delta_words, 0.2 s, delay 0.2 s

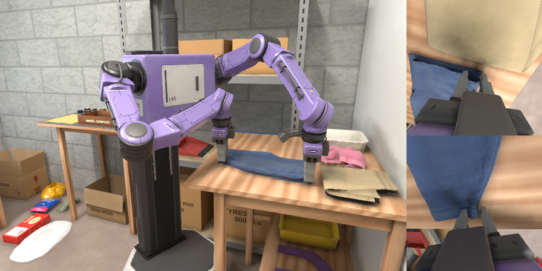R 68 357 973, 5 99 14, -29 15 -94, 32. L 328 364 807, 4 99 14, -29 15 -94, 30. Base. Camera 393, 0 28 96, 100 1 0

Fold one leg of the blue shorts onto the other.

R left 10 up 3 near 31 tipnear 5 tipleft 2 L left 10 up 2 near 31 tipnear 5 tipleft 2 B500500500
